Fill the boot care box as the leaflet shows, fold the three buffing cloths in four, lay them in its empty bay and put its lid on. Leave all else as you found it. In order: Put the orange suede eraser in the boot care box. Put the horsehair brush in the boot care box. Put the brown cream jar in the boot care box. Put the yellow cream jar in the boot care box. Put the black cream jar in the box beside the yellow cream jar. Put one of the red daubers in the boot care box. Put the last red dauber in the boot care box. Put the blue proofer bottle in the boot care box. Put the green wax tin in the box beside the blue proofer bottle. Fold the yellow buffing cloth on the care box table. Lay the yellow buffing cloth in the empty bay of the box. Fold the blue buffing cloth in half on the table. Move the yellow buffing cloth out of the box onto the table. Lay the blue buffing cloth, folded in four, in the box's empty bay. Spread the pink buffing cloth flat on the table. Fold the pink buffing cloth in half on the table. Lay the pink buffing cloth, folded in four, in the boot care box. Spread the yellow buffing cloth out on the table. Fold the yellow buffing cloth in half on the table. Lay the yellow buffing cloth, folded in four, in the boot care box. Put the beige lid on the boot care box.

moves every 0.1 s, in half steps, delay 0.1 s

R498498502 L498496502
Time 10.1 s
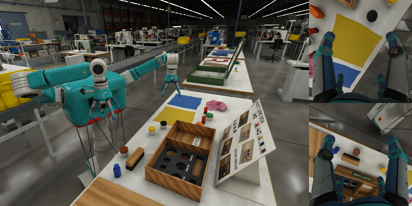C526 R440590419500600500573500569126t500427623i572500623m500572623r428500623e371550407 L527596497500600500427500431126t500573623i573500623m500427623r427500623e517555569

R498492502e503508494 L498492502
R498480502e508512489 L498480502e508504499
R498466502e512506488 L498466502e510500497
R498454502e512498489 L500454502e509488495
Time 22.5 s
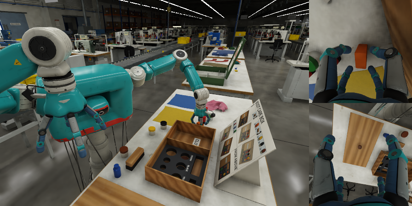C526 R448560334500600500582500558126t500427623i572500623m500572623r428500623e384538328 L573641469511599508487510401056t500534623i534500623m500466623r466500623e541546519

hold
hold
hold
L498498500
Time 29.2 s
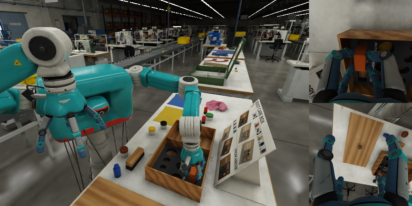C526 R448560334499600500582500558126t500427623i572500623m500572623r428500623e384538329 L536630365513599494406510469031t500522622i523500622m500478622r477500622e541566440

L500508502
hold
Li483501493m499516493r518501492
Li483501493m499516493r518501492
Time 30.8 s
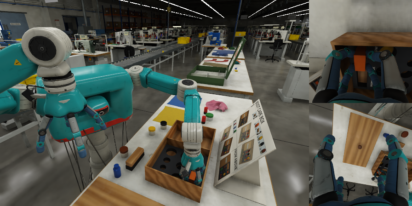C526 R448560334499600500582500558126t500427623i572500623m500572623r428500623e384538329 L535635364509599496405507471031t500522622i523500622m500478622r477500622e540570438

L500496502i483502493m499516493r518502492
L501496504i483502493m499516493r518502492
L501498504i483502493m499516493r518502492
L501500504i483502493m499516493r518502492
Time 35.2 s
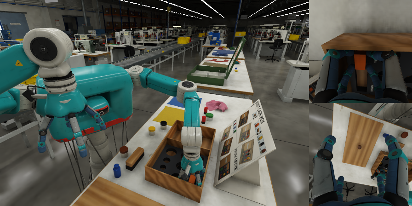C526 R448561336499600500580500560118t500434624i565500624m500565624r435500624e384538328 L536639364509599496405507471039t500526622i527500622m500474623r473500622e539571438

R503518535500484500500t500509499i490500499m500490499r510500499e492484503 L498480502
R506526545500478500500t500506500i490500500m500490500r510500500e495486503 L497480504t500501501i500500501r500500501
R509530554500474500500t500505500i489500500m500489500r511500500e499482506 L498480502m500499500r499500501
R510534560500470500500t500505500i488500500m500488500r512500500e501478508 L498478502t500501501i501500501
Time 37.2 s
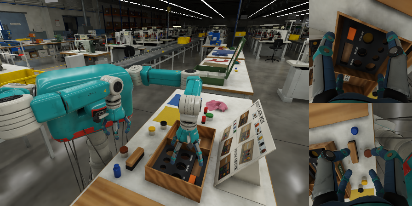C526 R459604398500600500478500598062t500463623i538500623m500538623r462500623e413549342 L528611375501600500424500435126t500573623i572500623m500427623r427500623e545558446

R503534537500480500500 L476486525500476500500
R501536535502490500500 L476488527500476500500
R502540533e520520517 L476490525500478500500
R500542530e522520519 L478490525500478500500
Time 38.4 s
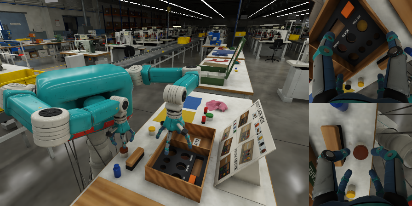C526 R459631414500600500469500595062t500463623i538500623m500538623r462500623e423564352 L517607387501600500454500411126t500573623i572500623m500427623r427500623e547555453

hold
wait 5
R500496502
hold
R498496502
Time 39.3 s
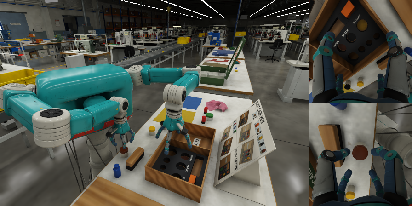C526 R459631414500600500469500595062t500463623i538500623m500538623r462500623e423564352 L517607387501600500454500411126t500573623i572500623m500427623r427500623e547555453

hold
hold
R500506500t500502500i496500500m500496500r504500500
R500518500t500506499i491500498m500491498r509500498
R498528500498498500500t500501500i499500500m500499500r501500500
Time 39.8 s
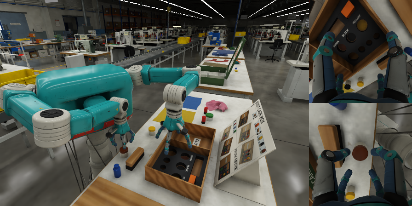C526 R459633413500600500469500595057t500465623i535500623m500535623r465500623e423565352 L517607387501600500454500411126t500573623i572500623m500427623r427500623e547555453

R498532498i500500501m500500501r500500501
R500532500t500499501i502500501m500502501r498500501
R500528502
R500522500t500501500
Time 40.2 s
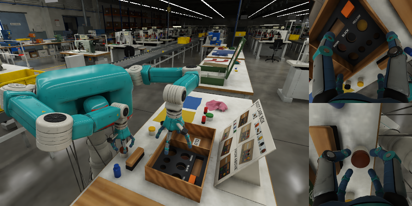C526 R459640413500600499468501595056t500465623i535500623m500535623r465500623e424569353 L517607387501600500454500411126t500573623i572500623m500427623r427500623e547555453

R498516500
R498508502
hold
hold
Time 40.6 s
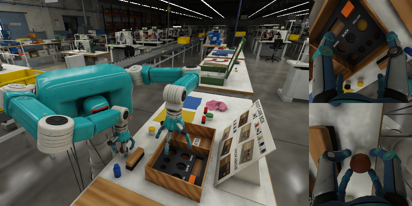C526 R458643413500600500468500595056t500466623i535500623m500535623r465500623e424571353 L517607387501600500454500411126t500573623i572500623m500427623r427500623e547555453

Rt500504500i496500500m500496500r504500500
Rt500505500i495500500m500495500r505500500
Rt500505500i495500500m500495500r505500500
Rt500505500i495500500m500495500r505500500
Rt500505500i495500500m500495500r505500500
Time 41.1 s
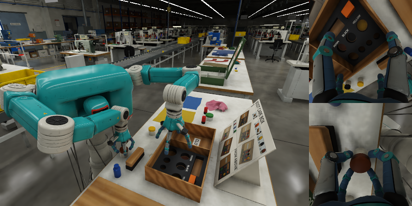C526 R458643413500600500468500595045t500471623i529500623m500530623r470500623e424571353 L517607387501600500454500411126t500573623i572500623m500427623r427500623e547555453

Rt500505500i495500500m500495500r505500500
Rt500501500i495500500m500495500r505500500
Rt500502499i497500499m500497499r503500499
Rt500507497i491500496m500490496r509500496
Rt500512496i484500494m500485494r515500494
Rt500513495i482500493m500483493r517500493
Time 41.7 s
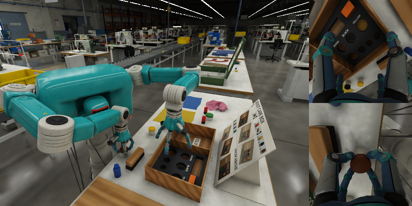C526 R458643413500600500468500595039t500474623i526500623m500526623r474500623e424570353 L517607387501600500454500411126t500573623i572500623m500427623r427500623e547555453

Ri483500493
hold
Rt500511496
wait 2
R500488500
R498478500
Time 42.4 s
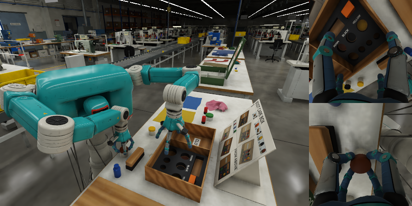C526 R459642413500600500468500595038t500474623i526500623m500526623r474500623e424570353 L517607387501600500454500411126t500573623i572500623m500427623r427500623e547555453

R498464500
R498450502
R500432502
R497422495
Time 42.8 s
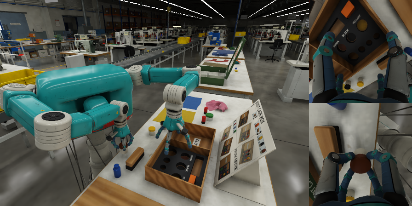C526 R458632413500600500468500595038t500474623i526500623m500526623r474500623e423564352 L517607387501600500454500411126t500573623i572500623m500427623r427500623e547555453

R489420478500506500500
R479428461500510500500
R472448440500516500500
R466466425500522500500 L496498501
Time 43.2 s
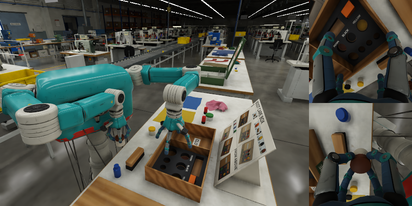C526 R455617405500600500475501597038t500474623i526500623m500526623r474500623e416556344 L517607387501600500454500411126t500573623i572500623m500427623r427500623e547555453

R461478418500524502500 L489498505
R461486420500522502500 L481498507
R461488418500522500500e420484451 L468498512
R461486418500524500500e416488454 L453498516
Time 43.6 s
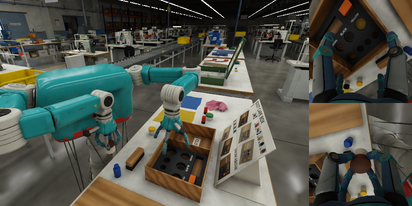C526 R446614387500600500493500600038t500474623i526500623m500526623r474500623e400553332 L514608388501600500454500411126t500573623i572500623m500427623r427500623e547555453

R461486418500522500500e414492462 L438500522500500502500e496496487
R461486418500522500500 L428500526e494496485
R462486424500522500500 L421500529e489496476
R465486431498520502500 L413502532
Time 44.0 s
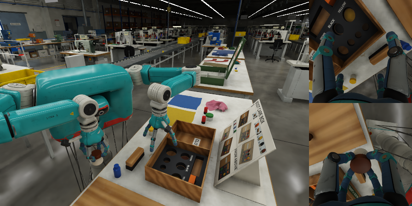C526 R438611369500600500510500600038t500474623i526500623m500526623r474500623e381551325 L499608394500600500454500411126t500573623i572500623m500427623r427500623e546554449

R470490441498516502500 L411504532
R478488453500512500500 L415504529
R484492468500508500500 L426512526
R491494481500506500500 L438522522
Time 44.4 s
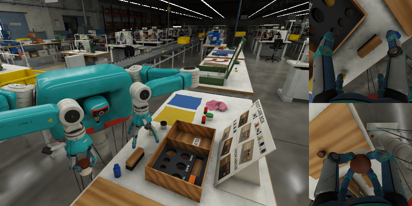C526 R433610358500600500519500598038t500474623i526500623m500526623r474500623e370551323 L481610400500600500454500411126t500573623i572500623m500427623r427500623e541555440

R495496491 L457534518
L472544512
L485548506
L494550503
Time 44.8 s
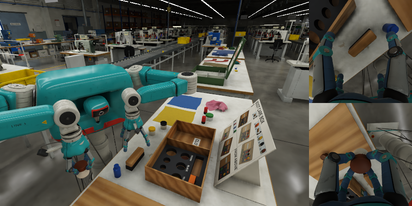C526 R432610357500600500521500598038t500474623i526500623m500526623r474500623e369551323 L474618402500600500454500411126t500573623i572500623m500427623r427500623e539559436

L498550502
L500544502
L500534502
L500520502
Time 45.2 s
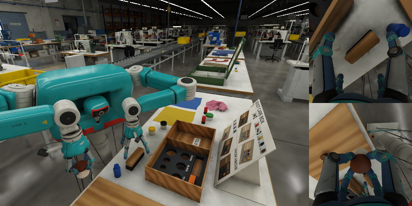C526 R432610357500600500521500598038t500474623i526500623m500526623r474500623e369551323 L474629403500600500454500411126t500573623i572500623m500427623r427500623e538567436

L500508502
hold
hold
L498506502
L498516502
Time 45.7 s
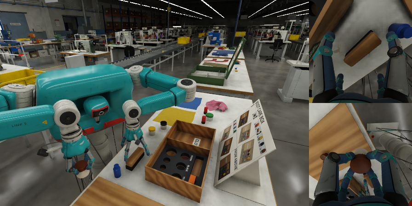C526 R432610357500600500521500598038t500474623i526500623m500526623r474500623e369551323 L474631403500600500454500411126t500573623i572500623m500427623r427500623e538569436

L497526504498500500500
L497530504
L497530504
L500526502
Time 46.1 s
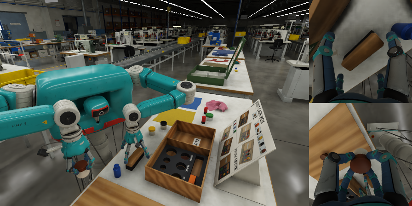C526 R432610357500600500521500598038t500474623i526500623m500526623r474500623e369551323 L474637403500600499454499411126t500573623i572500623m500427623r427500623e538573436

L500520502
L500516502
hold
hold
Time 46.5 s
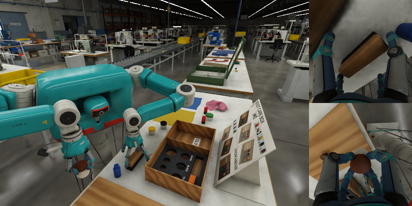C526 R432610357500600500521500598038t500474623i526500623m500526623r474500623e369551323 L474642403500600500454500411126t500573623i572500623m500427623r427500623e538576436

hold
Lt500491500i495500500m500509500r509500500
Lt500490500m500511500r510500500
Lt500495500i495500500
Lt500502500i496500500m500500499r502500499
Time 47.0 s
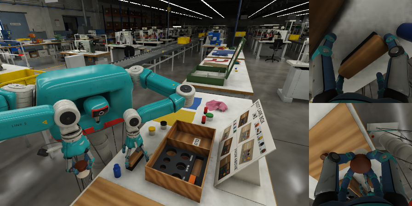C526 R432610357500600500521500598038t500474623i526500623m500526623r474500623e369551323 L474642403500600499454499411119t500566624i569500623m500434624r434500624e537576436

Lt500504500i496500500m500497500r501500499
Lt500496501i494500501m500507501r505500501
Lt500486502i482500503m500521502r518500502
Lt500477502i471500501m500534500r530500500
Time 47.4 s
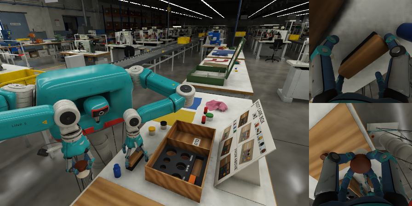C526 R432610357500600500521500598038t500474623i526500623m500526623r474500623e369551323 L474642403500600499454499411118t500567624i562500624m500436623r439500624e537576436

Lt500478502i472500500m500534500r528500499
Lt500481502i484500499m500530500r516500499
Lt500487502i503500501m500522502r497500501
Lt500491502i514500501m500516502r486500502
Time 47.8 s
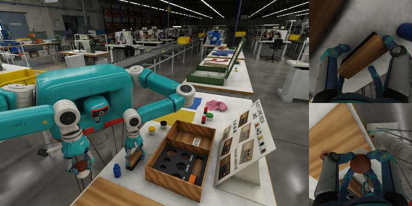C526 R432610357500600500521500598038t500474623i526500623m500526623r474500623e369551323 L474642403500600499454499411115t500565624i535500625m500437623r467500624e537576436

L498498502t500494502i518500501m500513502r482500501
Lt500496501i516500499m500510501r484500499
Lt500496501i512500499m500508502r488500499
Lt500497501i509500498m500506501r491500499
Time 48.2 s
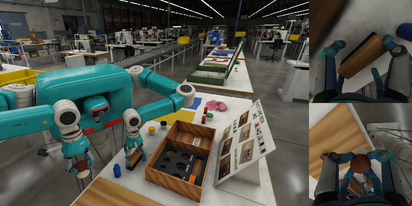C526 R432610357500600500521500598038t500474623i526500623m500526623r474500623e369551323 L474642403500600499454499411118t500567623i552500626m500435623r451500626e537576436

Ri484499494r516499494 Lt500498501i507500499m500505501r493500499
Li506500499m500505501r495500499
Lt500498500m500504501r496500499
Ri484499494r516499494 Lt500497501i501500500m500506501r499500500
